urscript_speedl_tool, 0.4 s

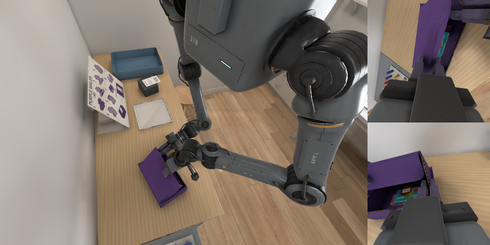R -81 836 393, -80 27 -53, -55 3 84, 11. L -25 775 272, -41 91 -8, 75 38 54, 28. Base. Camera 930, 5 81 58, 100 -6 0

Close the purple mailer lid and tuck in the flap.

speedl(in_tool([0.010, 0.026, -0.109, -0.02, -0.06, -0.06]), a=5) # right
rq_move(225) # right
speedl(in_tool([0.000, 0.000, 0.000, 0.00, 0.00, 0.00]), a=5) # left
rq_move(183) # left
set_base([0.000, 0.000, 0.000])
